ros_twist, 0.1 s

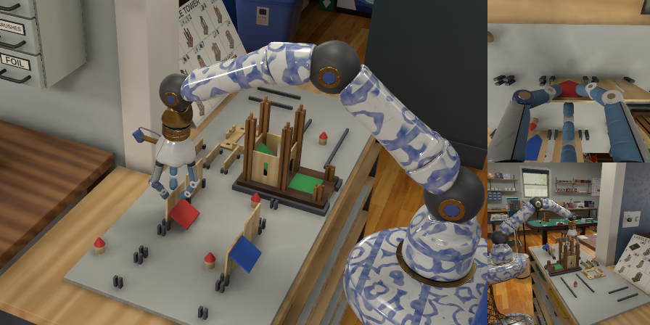R 633 69 94, 5 1 -100, -47 -88 -3, 26, tips 0 -21 146, 19 11 147, -18 10 147. Base. Camera 36 1105 991, 32 -76 -57, -91 -41 4

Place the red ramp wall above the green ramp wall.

twist: {linear: {x: -0.006, y: -0.007, z: -0.004}, angular: {x: 0.00, y: 0.00, z: 0.00}}
gripper: {position: 0.023}
thumb: {thumb_x: 0.000, thumb_y: 0.031, thumb_z: 0.000}
index: {index_x: -0.037, index_y: -0.027, index_z: -0.005}
middle: {middle_x: 0.031, middle_y: -0.010, middle_z: 0.000}
cmd_vel: {linear: {x: 0.000, y: 0.000}, angular: {z: 0.00}}
